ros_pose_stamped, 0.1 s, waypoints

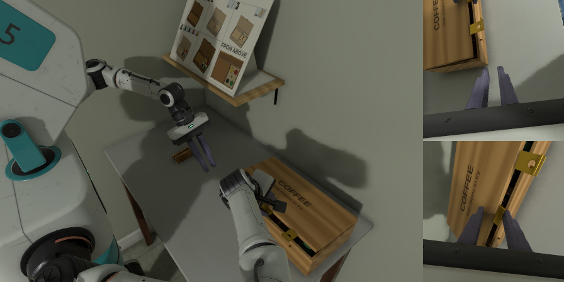R 539 -199 140, 55 12 -83, -81 -18 -56, 40. L 483 20 166, 13 -47 -87, -99 -1 -15, 18. Base. Camera 143 -538 818, 41 65 -64, 82 -58 -5
right_pose: {position: {x: 0.5390, y: -0.1986, z: 0.1400}, orientation: {x: -0.744, y: 0.600, z: -0.184, w: 0.228}}
right_gripper: {position: 0.0403}
left_pose: {position: {x: 0.4835, y: 0.0204, z: 0.1659}, orientation: {x: 0.674, y: -0.694, z: 0.222, w: 0.120}}
left_gripper: {position: 0.0184}
base: {forward: 0.0000, left: 0.0000, turn_left: 0.000}

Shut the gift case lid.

right_pose: {position: {x: 0.5365, y: -0.1989, z: 0.1249}, orientation: {x: -0.733, y: 0.609, z: -0.193, w: 0.233}}
right_gripper: {position: 0.0400}
left_pose: {position: {x: 0.4834, y: 0.0203, z: 0.1655}, orientation: {x: 0.674, y: -0.694, z: 0.221, w: 0.120}}
base: {forward: -0.0004, left: 0.0001, turn_left: 0.000}
